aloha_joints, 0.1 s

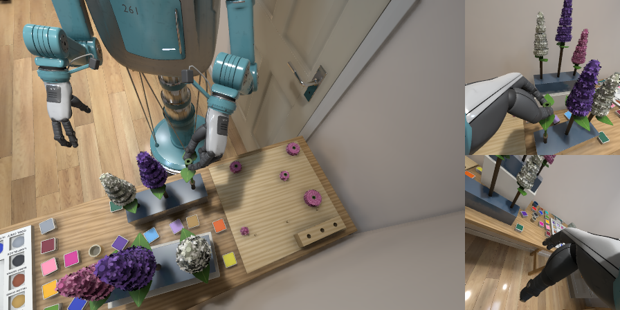R joints 13 3 -16 131 -5 -104 15, 416 -162 172, 0 0 -100, 100 0 0, 96, tips 15 -12 123, 21 106 124, 4 106 125. L joints 27 13 -6 120 18 -88 57, 532 181 268, 30 -57 -76, -89 -46 -1, 1, tips 18 -36 124, 16 -60 125, 7 -45 62. Torso joints 407. Base. Camera 751 249 761, -45 6 -89, -7 99 10
[0.467, 0.220, -0.096, 2.098, 0.322, -1.537, 1.001, 0.01, 0.018, -0.036, 0.124, 0.016, -0.060, 0.125, 0.007, -0.045, 0.062, 0.234, 0.056, -0.278, 2.280, -0.080, -1.809, 0.254, 1.00, 0.015, -0.012, 0.123, 0.021, 0.106, 0.124, 0.004, 0.106, 0.125, 0.407, 0.000, 0.000, 0.000]

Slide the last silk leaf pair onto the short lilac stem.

[0.468, 0.220, -0.098, 2.091, 0.321, -1.543, 1.000, 0.00, 0.015, -0.047, 0.121, 0.017, -0.050, 0.121, 0.007, -0.045, 0.062, 0.237, 0.055, -0.279, 2.277, -0.080, -1.811, 0.254, 1.00, 0.015, -0.012, 0.123, 0.021, 0.106, 0.124, 0.004, 0.106, 0.125, 0.407, 0.000, 0.000, 0.000]
